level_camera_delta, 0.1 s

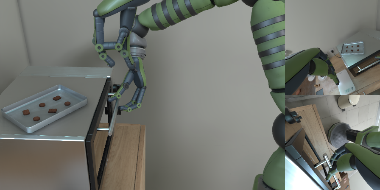R -80 486 822, -56 47 -68, 67 74 -3, 29, tips 15 19 147, 23 63 144, 6 63 144. L -42 238 563, 0 100 0, 100 0 -6, 11, tips 16 -22 147, 15 -61 144, 6 -35 81. Camera 1526, 0 49 87, 100 0 0

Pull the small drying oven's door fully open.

R496503495500500500501t500500500i500500500m500500500 L500500500500500500498t498502499i499500500m500501501
